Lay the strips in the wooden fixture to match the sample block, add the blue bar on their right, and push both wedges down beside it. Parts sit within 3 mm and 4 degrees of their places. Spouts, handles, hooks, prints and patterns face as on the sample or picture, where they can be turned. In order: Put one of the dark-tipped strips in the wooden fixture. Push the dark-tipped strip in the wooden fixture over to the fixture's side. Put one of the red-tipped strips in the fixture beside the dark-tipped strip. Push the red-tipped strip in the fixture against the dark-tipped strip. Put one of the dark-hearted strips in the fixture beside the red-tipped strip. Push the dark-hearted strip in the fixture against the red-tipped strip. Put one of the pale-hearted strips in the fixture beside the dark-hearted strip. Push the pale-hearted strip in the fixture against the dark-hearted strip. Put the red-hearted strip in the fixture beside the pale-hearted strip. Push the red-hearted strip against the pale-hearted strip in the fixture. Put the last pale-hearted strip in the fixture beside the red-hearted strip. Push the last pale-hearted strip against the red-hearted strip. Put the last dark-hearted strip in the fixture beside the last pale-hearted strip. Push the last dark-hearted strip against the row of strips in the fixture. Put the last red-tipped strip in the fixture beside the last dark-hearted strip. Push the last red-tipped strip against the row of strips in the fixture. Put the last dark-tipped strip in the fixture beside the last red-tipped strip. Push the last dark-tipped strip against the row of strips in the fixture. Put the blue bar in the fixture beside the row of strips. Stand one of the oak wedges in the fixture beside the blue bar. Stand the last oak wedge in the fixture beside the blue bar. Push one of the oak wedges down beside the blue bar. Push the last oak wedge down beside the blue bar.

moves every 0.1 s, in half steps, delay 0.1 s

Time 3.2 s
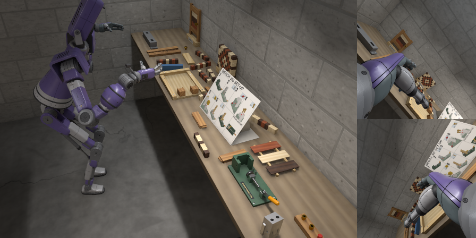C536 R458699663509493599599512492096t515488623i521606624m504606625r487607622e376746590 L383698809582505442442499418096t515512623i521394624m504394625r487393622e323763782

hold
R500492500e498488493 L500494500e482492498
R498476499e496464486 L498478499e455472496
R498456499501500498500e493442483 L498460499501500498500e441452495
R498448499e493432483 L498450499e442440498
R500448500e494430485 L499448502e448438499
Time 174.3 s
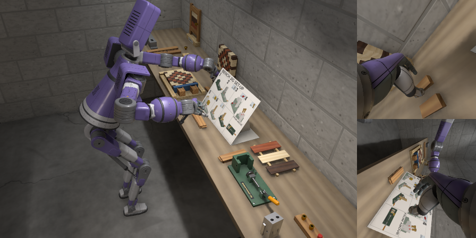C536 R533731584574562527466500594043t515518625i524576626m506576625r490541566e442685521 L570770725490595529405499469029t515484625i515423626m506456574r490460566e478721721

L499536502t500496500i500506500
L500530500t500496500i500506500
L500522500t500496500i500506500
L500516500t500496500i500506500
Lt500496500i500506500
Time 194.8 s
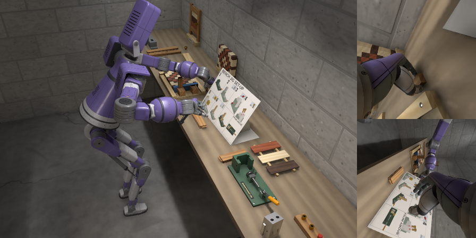C536 R533731584574562527466500594043t515518625i524576626m506576625r490541566e442685521 L556778721480589541405493469014t515475624i516436625m506456572r490460563e473729724

L500482500m500500497r500500497
L500458500498500499500m500500497
L501432503494498498500i506532485m500500497r500500497
L503420505486498497500
L503432509476498496500m500500497r500499497
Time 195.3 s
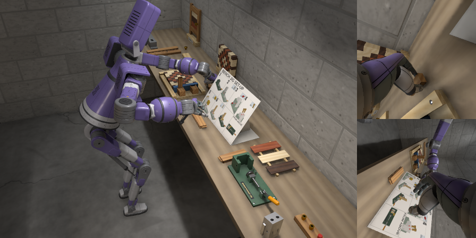C536 R533731584574562527466500594043t515518625i524576626m506576625r490541566e442685521 L556768721481590539405493469013t515474624i515436625m506456567r490460559e473727725

L504454514468496496500
L505470516464494494500m500500497
L505474516460494493500m500499498r500499499e485490527
L503480518462496494500
L501478517460496493500
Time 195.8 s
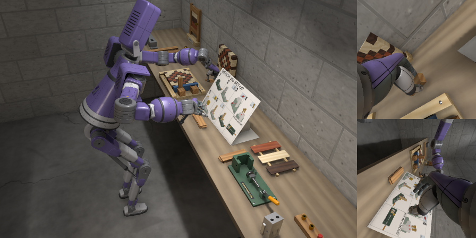C536 R533731584574562527466500594043t515518625i524576626m506576625r490541566e442685521 L557758724485598509406488468014t515474624i515436625m506456564r490458557e471723732

L496482513460496493500
L492480512463494492500
L486480510463494492500
L480482508462494494500
L473482506462496494500
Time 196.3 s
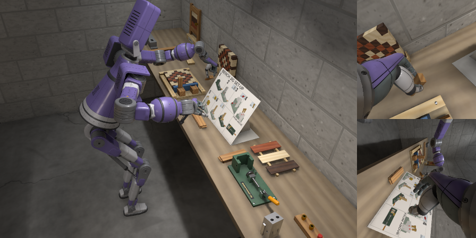C536 R533731584574562527466500594043t515518625i524576626m506576625r490541566e442684521 L555752725492596474406484469014t515474624i515436625m506455563r490458556e466724738

L467482504462496494500
L461482502460496493500
L456482498462496494500
L451482496462496494500
L447484495462496494500
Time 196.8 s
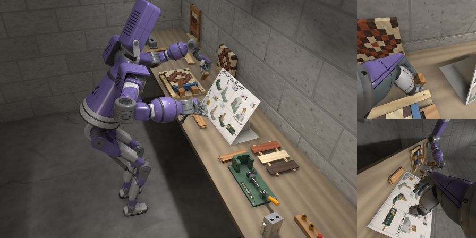C536 R533731584574562527466500594043t515518625i524576626m506576625r490541566e442684521 L546747725500582443406480471014t515474624i515436625m506455563r490458556e455731744

L445486494462494494500e439532520
L445486494462496494500
L447490493462496494500
L452498492466496495500
L468514496476498496500
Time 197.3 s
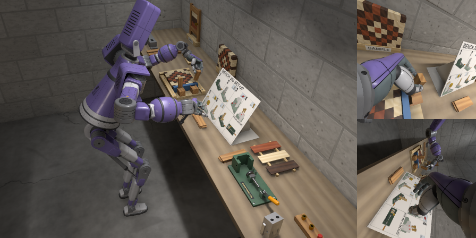C536 R533731584574562527466500594043t515518625i524576626m506576625r490541566e442684521 L532743722508558419406477474014t515474624i515436625m506455563r490458556e439740748

L482526498486500497500
L492522499494500500500
hold
hold
L500510500
L500520500
